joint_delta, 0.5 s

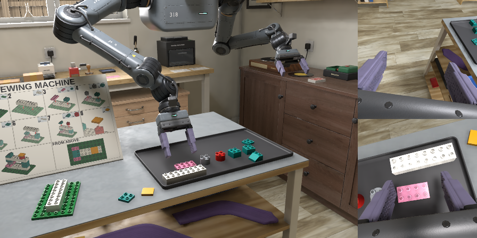R joints 65 52 -106 104 -23 -47 -61, 530 -259 62, 61 -3 -79, -5 -100 0, 73. L joints -43 9 55 135 -66 -6 -146, 295 395 202, 82 -27 -51, -34 -94 -5, 94. Torso joints 656. Base. Camera 1356 -631 471, -86 39 -32, 42 91 -3

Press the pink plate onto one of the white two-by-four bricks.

R492478503490500489504500 B500500500
